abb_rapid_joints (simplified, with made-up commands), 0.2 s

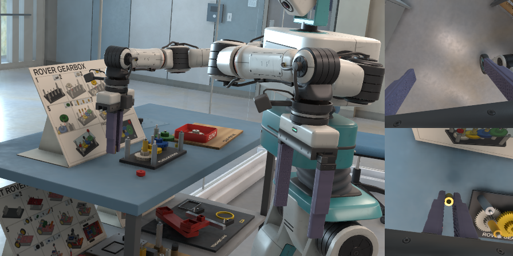R joints 79 32 -78 81 -100 95 -93, 538 -186 909, 0 0 -100, -64 -77 0, 15. L joints 94 -7 83 109 83 96 77, 314 517 994, 0 0 -100, 0 -100 0, 128. Torso joints 369. Base. Camera 756 1340 1351, -27 -93 -23, -96 26 8
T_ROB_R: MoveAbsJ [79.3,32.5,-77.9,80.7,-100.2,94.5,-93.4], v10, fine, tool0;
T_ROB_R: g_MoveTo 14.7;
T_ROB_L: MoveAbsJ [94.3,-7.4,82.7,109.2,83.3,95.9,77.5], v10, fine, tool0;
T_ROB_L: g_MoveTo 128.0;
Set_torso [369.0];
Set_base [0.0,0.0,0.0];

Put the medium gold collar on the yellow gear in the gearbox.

T_ROB_R: MoveAbsJ [82.9,35.3,-75.8,85.2,-96.7,99.5,-91.7], v300, fine, tool0;
T_ROB_R: g_MoveTo 0.0;
T_ROB_L: MoveAbsJ [94.4,-7.4,82.7,109.3,83.3,95.9,77.4], v10, fine, tool0;
Set_base [-0.2,0.0,0.0];
